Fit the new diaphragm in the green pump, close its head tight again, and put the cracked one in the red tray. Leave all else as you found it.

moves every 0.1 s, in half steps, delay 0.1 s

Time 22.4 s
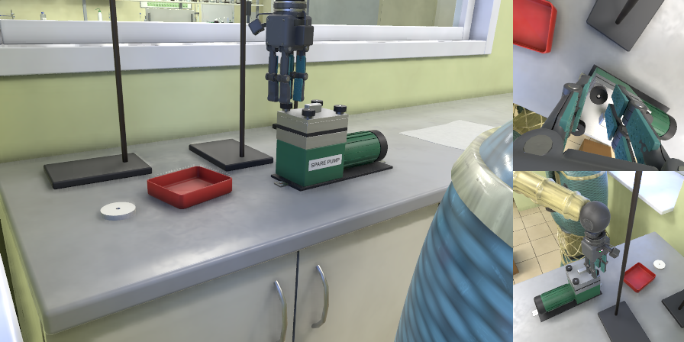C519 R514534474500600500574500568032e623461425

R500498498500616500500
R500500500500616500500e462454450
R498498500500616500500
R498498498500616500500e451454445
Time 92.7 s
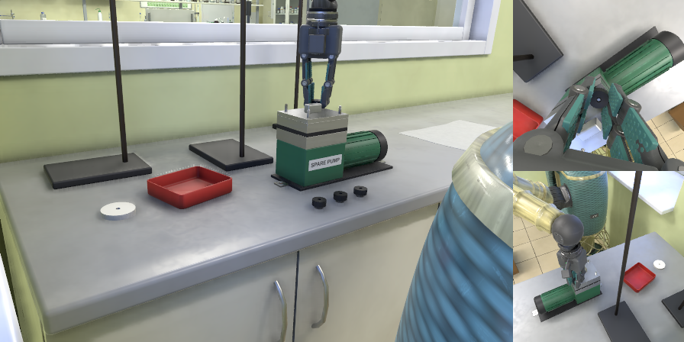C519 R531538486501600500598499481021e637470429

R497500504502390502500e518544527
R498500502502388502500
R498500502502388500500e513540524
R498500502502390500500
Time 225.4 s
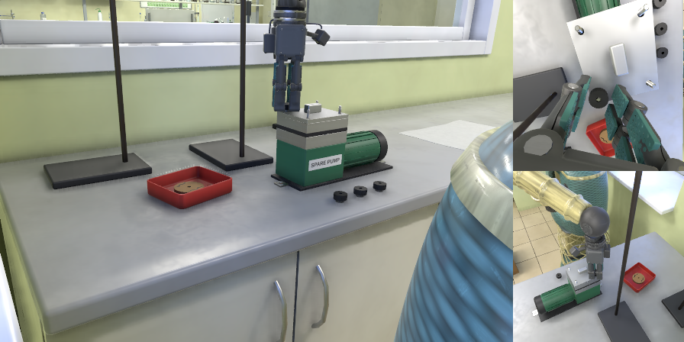C519 R514538474500600500504500400032e619455420

hold
R498486500500476500500
R498472500500446500500e518520517
R500476500502418500500e526534530
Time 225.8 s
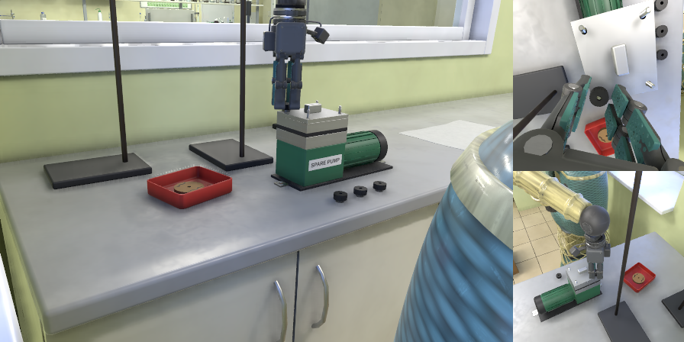C519 R514536474500600500515500401032e619455420

R502490500502396500500e529544540
R500500500500388498500e524548544
R498500500500388498500
R498500500500390500500e517544535
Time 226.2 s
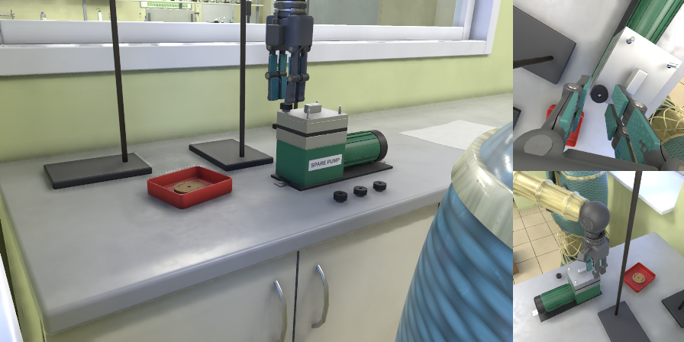C519 R514534474500600500579500439032e625464427

R500498498500388500500e519546535
R502500500500390498500
R500500500500390498500e512540530
R498500498500390500500
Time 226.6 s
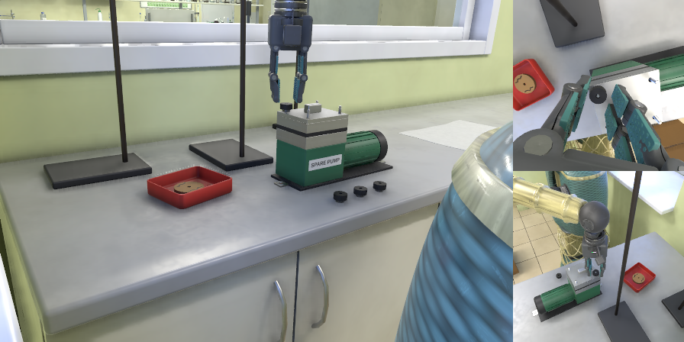C519 R514534474500600500598500518032e628473434

R500500500500392500500e511538526
R500500500502394500500
R498500498500394500500e505536521
R498500498500394498500
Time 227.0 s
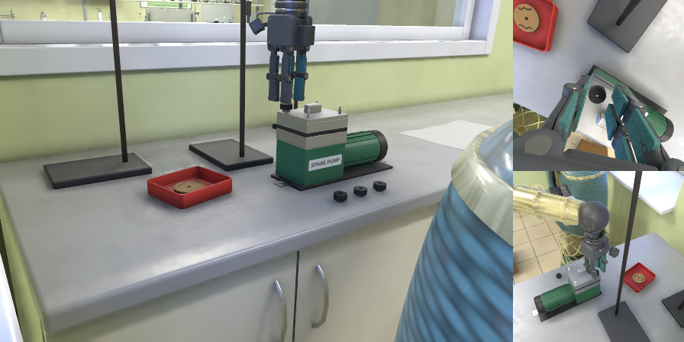C519 R514534474500600500555500583032e630481440

R500500500502394498500e503532519
R500498500502394500500
R500500498500394500500e503532519
R498500498500394498500
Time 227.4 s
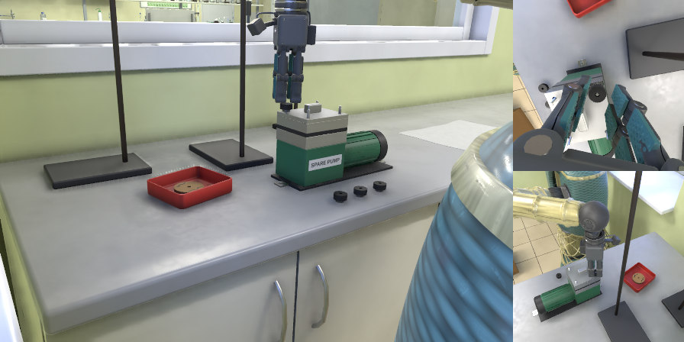C519 R514534474500600500479500598032e631487444

R498500498500394498500e500528516
R500498500500394500500
R502500500500394500500e502530514
R500500500502394500500
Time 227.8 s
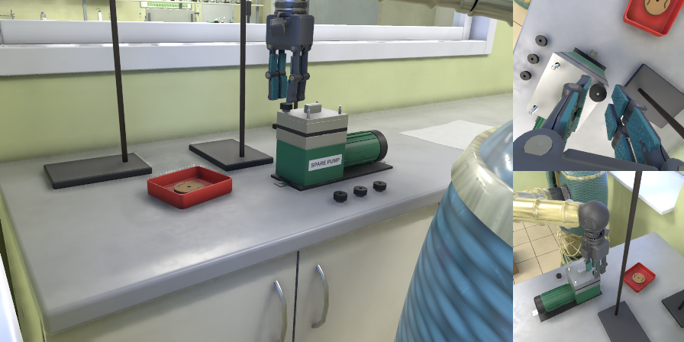C519 R514534474500600500415500553032e631493447

R498504498502400498500e498524512
R498518498500412498500
R498528500500430500468
R500518500500462500500
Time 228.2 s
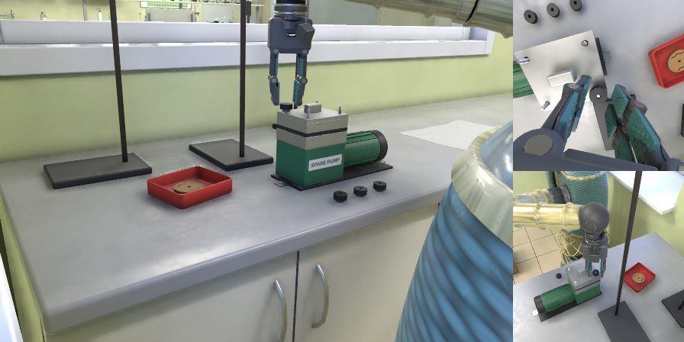C519 R514536474500600500401500486032e631499450

hold
hold
R500498498500514500500e502502500
R500498498500552500500
